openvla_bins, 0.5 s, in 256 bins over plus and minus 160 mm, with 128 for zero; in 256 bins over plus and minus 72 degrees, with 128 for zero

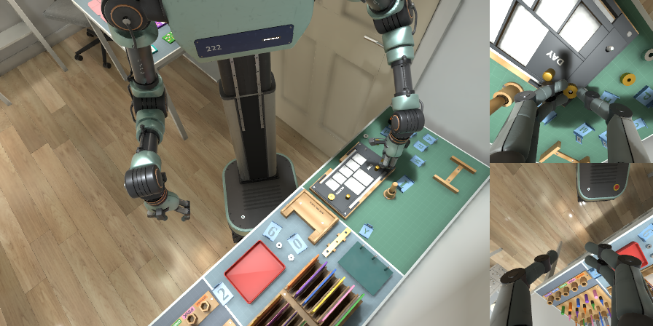R -212 158 935, 9 49 87, 99 -15 -2, 41, tips 0 -30 145, 12 28 147, -12 28 147. L 506 -9 1133, 10 49 87, 18 -87 47, 12, tips 0 16 145, 12 -13 146, -12 -12 145. Base. Camera 1069, -10 -49 -87

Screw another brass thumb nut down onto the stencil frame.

128 128 128 128 128 128 84 128 128 128 128 128 128 128 128 128 128 127 124 126 115 106 29 128 148 136 128 113 134 128 114 133 128 128 128
